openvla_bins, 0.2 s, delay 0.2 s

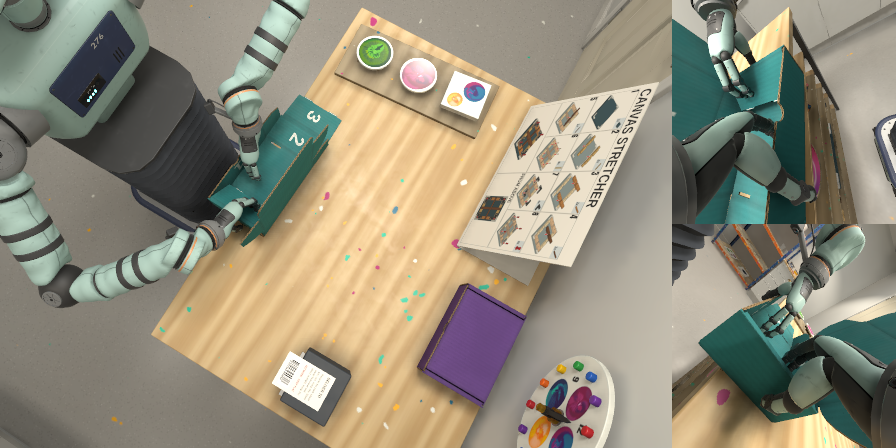R -213 -16 1026, 26 10 96, 53 -85 -6, 44, tips 12 11 104, 17 69 106, 2 68 106. L -205 -166 1077, -3 -1 100, -11 -99 -1, 81, tips 13 6 103, 18 -89 104, 3 -90 105. Base. Camera 1902, 1 -19 -98

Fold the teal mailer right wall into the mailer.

128 128 128 127 127 128 132 128 128 128 129 127 127 128 128 128 128 128 128 128 128 128 244 128 128 128 128 128 128 128 128 128 128 128 128
